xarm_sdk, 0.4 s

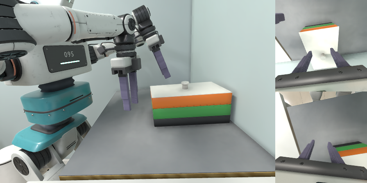R 420 -25 143, 0 0 -100, 0 100 0, 55. L 509 171 214, 33 11 -94, -33 95 0, 76. Base. Camera 633 -457 330, -37 88 -29, 93 37 -9
right.set_servo_cartesian([420.2, -24.9, 142.5, -179.8, 0.1, 179.8])
right.set_gripper_position(363)
left.set_servo_cartesian([508.9, 171.2, 213.7, -179.7, 20.6, -160.8])
left.set_gripper_position(505)
base.move(0.0, 0.0, 0.0)

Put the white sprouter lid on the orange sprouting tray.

right.set_servo_cartesian([420.3, -24.9, 142.3, -179.7, 0.1, 179.9])
right.set_gripper_position(410)
left.set_servo_cartesian([438.9, 147.7, 226.3, -180.3, 20.0, -161.1])
left.set_gripper_position(547)
